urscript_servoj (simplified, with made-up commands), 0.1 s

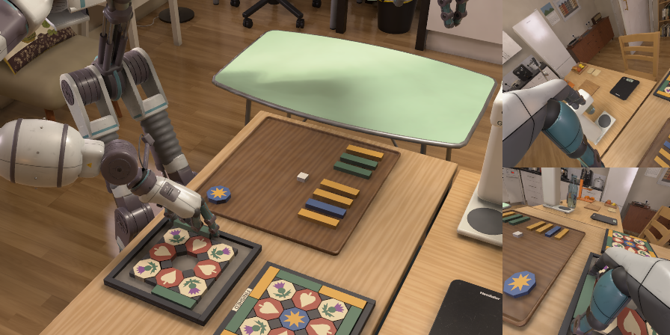R joints 64 70 -71 126 46 -37 50, 532 -186 38, -11 30 -95, 93 36 0, 66, tips 21 1 153, 21 118 155, 9 56 78. L joints 93 49 -31 106 58 -106 33, 740 325 499, 0 0 -100, -100 0 0, 119, tips 22 14 152, 30 -130 154, 6 -130 154. Torso joints 464. Camera 1594 -889 1135, -62 52 -59, 65 76 -1
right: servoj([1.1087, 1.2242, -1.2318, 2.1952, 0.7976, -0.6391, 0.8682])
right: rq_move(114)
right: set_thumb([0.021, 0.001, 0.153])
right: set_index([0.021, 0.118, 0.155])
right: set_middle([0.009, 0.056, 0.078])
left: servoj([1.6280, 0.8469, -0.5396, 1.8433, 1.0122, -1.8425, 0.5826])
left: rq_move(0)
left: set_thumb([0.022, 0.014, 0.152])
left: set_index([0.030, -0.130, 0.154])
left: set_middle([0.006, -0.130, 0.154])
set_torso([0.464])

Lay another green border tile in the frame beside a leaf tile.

right: servoj([1.1075, 1.2241, -1.2314, 2.1964, 0.7948, -0.6392, 0.8707])
right: rq_move(147)
right: set_thumb([0.022, 0.010, 0.154])
right: set_index([0.021, 0.111, 0.156])
